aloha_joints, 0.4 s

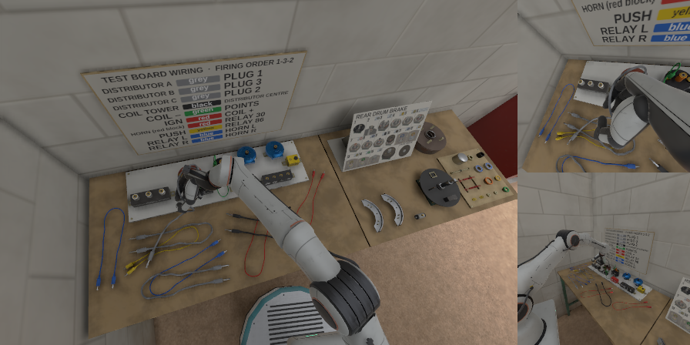R joints -30 51 63 24 56 1, 637 541 160, -53 56 -64, 84 24 -49, 9, tips 24 45 154, 25 89 157, 8 62 105, -14 57 94, -30 55 85. Torso joints 539. Base. Camera 360 365 989, 43 -14 -89, -9 -99 11
[-0.528, 0.898, 1.104, 0.424, 0.971, 0.025, 0.07, 0.024, 0.045, 0.154, 0.025, 0.089, 0.157, 0.008, 0.062, 0.105, -0.014, 0.057, 0.094, -0.030, 0.055, 0.085, 0.539, 0.000, 0.000, 0.000]

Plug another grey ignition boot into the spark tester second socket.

[-0.584, 0.934, 1.008, 0.316, 0.913, -0.271, 0.07, 0.024, 0.045, 0.154, 0.025, 0.089, 0.156, 0.008, 0.062, 0.106, -0.014, 0.057, 0.094, -0.030, 0.055, 0.085, 0.539, 0.000, 0.000, 0.000]
